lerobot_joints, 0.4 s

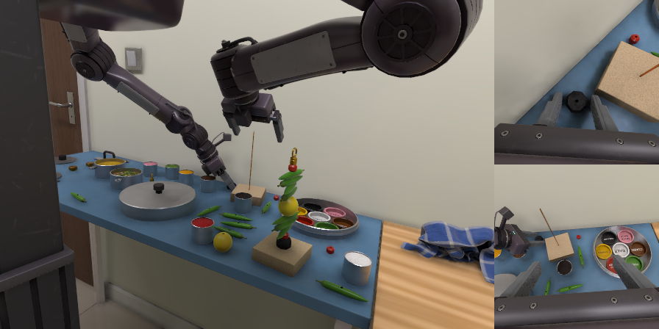R joints 17 54 -81 133 44 -63 34, 384 -107 1066, 68 12 -72, 17 -98 0, 110. L joints 31 29 -70 63 -17 -11 46, 542 91 838, 45 -41 -79, -68 -74 0, 44. Torso joints 945. Base. Camera -233 -510 1188, 79 55 -27, 59 -81 7
{"right_j1.pos": 16.9, "right_j2.pos": 53.6, "right_j3.pos": -81.0, "right_j4.pos": 132.9, "right_j5.pos": 43.8, "right_j6.pos": -62.9, "right_j7.pos": 34.3, "right_grip.pos": 100, "left_j1.pos": 31.2, "left_j2.pos": 28.7, "left_j3.pos": -70.0, "left_j4.pos": 63.1, "left_j5.pos": -17.2, "left_j6.pos": -11.3, "left_j7.pos": 45.7, "left_grip.pos": 40, "t1.pos": 945.5, "forward.pos": 0.0, "left.pos": 0.0, "turn_left.pos": 0.0}

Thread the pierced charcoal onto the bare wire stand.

{"right_j1.pos": 16.9, "right_j2.pos": 53.6, "right_j3.pos": -81.0, "right_j4.pos": 132.8, "right_j5.pos": 43.8, "right_j6.pos": -63.0, "right_j7.pos": 34.3, "right_grip.pos": 100, "left_j1.pos": 31.1, "left_j2.pos": 28.8, "left_j3.pos": -70.0, "left_j4.pos": 63.3, "left_j5.pos": -17.2, "left_j6.pos": -11.4, "left_j7.pos": 45.7, "left_grip.pos": 27, "t1.pos": 945.5, "forward.pos": 0.1, "left.pos": 0.0, "turn_left.pos": 0.0}
